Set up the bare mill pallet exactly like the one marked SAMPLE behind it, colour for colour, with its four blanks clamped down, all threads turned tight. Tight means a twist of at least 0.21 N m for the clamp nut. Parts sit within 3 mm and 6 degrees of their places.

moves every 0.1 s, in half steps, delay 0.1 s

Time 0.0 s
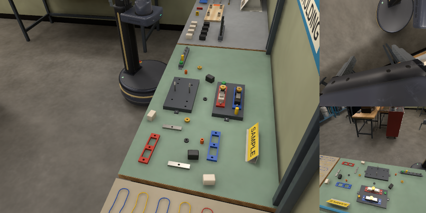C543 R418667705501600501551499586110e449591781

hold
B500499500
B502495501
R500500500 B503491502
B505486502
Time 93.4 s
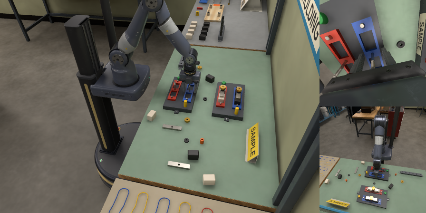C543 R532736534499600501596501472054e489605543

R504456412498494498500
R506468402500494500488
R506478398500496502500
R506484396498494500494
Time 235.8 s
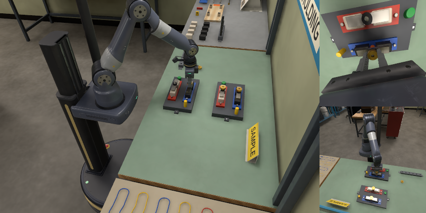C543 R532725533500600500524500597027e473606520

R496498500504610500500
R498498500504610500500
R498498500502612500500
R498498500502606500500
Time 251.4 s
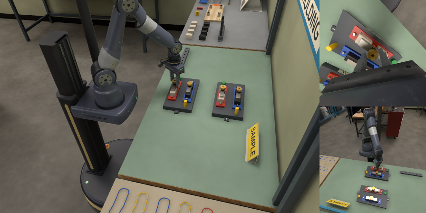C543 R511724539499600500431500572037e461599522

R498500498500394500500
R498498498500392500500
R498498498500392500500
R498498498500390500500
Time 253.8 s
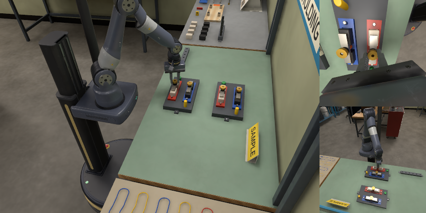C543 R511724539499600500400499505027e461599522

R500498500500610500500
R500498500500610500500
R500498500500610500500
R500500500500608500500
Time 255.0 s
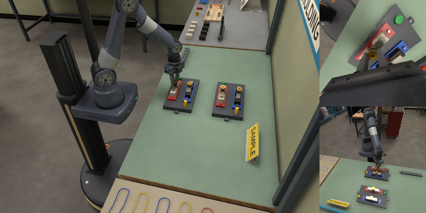C543 R511724539499600500581501559027e461599522

R500498498500608500500
R500500498500610500500
R498500498500610500500
R498498498500608500500
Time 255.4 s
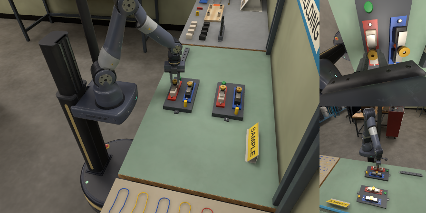C543 R511724539499600500598501481027e461599522

R498498498500608500500
R498498498500584500500
R498498498500540500500
hold
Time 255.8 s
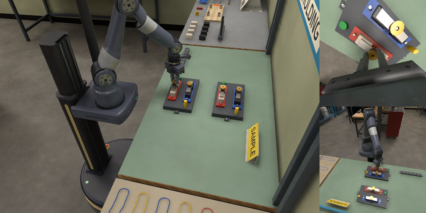C543 R511724539499600500558501419027e461599522

hold
R498498498500500500510
hold
hold
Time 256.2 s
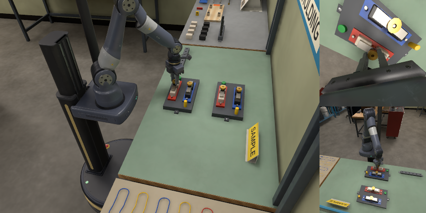C543 R511724539499600500555501416033e461599522

hold
R498500498500492500500
R498500498500454500500
R498500498500412500500
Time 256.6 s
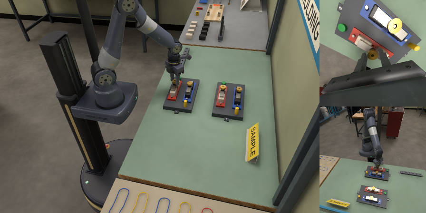C543 R511724539499600500561501420037e461599522

R498498498500396500500
R500498500500392500500
R500498500500390500500
R498500498500392500500
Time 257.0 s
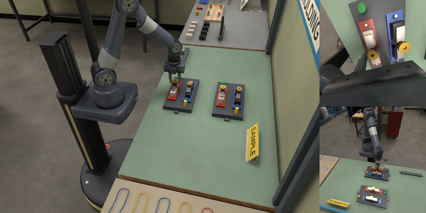C543 R511724539499600500599501486037e461599522

R498500498500392500500
R498498498500392500500
R498498500500390500500
R498500498500392500500
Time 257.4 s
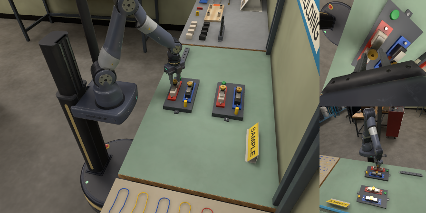C543 R511724539499600500577501563037e461599522

R500500498500392500500
R500498498500392500500
R498498500500392500500
R498500498500390500500
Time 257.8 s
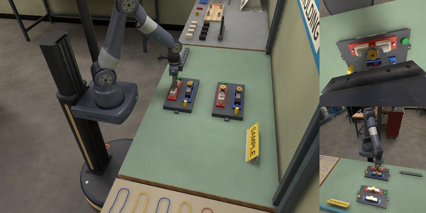C543 R511724539499600500496500600037e461599522

R498500498500392500500
R498498498500392500500
R500498500500392500500
R500500498500392500500
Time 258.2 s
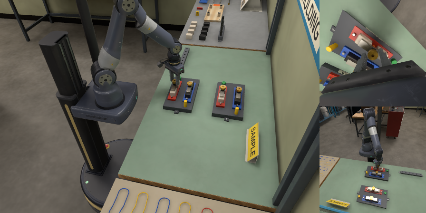C543 R511724539499600500431499572037e461599522

R498500498500392500500
R498498498500390500500
R498498500500392500500
R500498500500390500500
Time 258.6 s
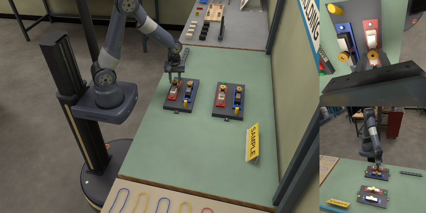C543 R511724539499600500400499499037e461599522

R498500498500392500500
R498500498500394500500
R498498498500392500500
R500498498500390498500
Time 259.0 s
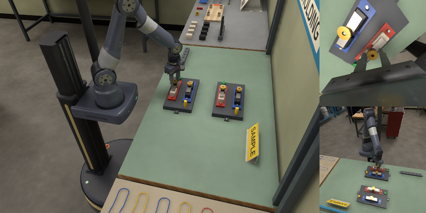C543 R511724539499600500433499426037e461599522

R500498498500392498500
R498500498500400500480
R498500500500438500500
R498498500500480500500
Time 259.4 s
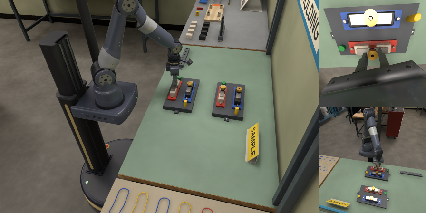C543 R511724539499600500502500400029e461599522

hold
R498498498500508500500
R498498498500546500500
R498498498500586500500
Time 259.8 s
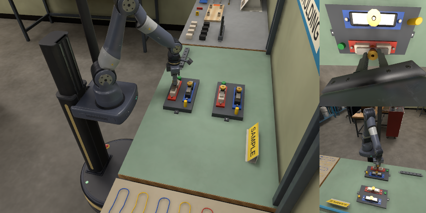C543 R511724539499600500499500400029e461599522

R498498498500604500500
R498498498500608500500
R498498498500610500500
R498498498500608500500
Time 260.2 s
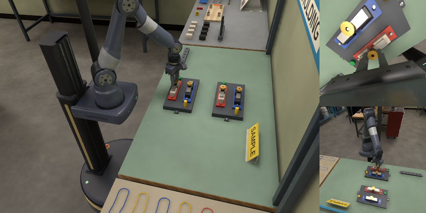C543 R511724539499600500428499430029e461599522

R498498498500606500500
R498498498500608500500
R498498500500610500500
R498498500500608500500
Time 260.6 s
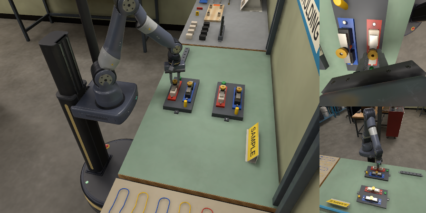C543 R511724539499600500400499504029e461599522

R498498498500610500500
R500498498500608500500
R500498498500608500500
R500498498500608498500
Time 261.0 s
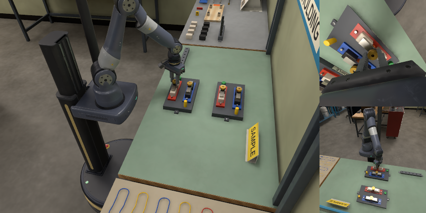C543 R511724539499600500435499576029e461599522

R500498498500610498500
R500498498500606500500
R498498498500606500500
R498498498500610500500
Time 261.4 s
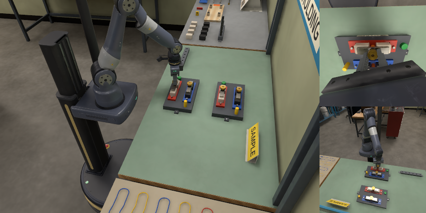C543 R511724539499600500511500599027e461599522

R498498498500610500500
R498498498500608500500
R498498498500610500500
R498498498500608500500
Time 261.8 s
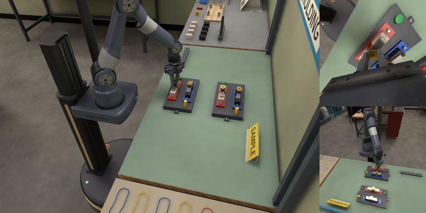C543 R511724539499600500581501559027e461599522

R498498498500608500500
R498498498500606500500
R498498498500608500500
R498498498500608500500
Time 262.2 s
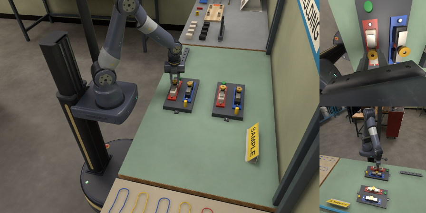C543 R511724539499600500598501481027e461599522

R500498498500608500500
R500498498500602500500
R500498498500564500500
R500498498500522500500
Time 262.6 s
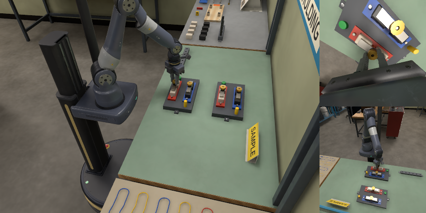C543 R511724539499600500556501417027e461599522

hold
hold
R500498498500500500510
hold
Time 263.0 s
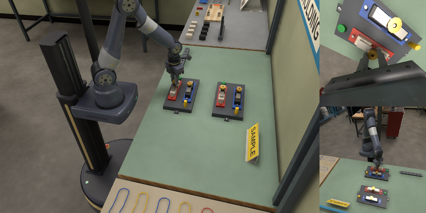C543 R511724539499600500555501416032e461599522

hold
R498500500
R498500500500492500500
R498500498500454500500
R498498498500414500500
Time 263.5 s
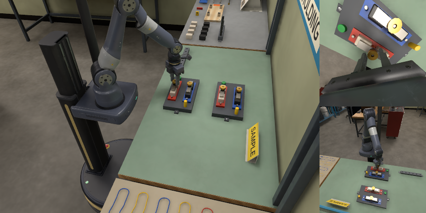C543 R511724539499600500557501418037e461599522

R498498498500396500500
R498498500500392500500
R498500500500392500500
R498500498500392500500
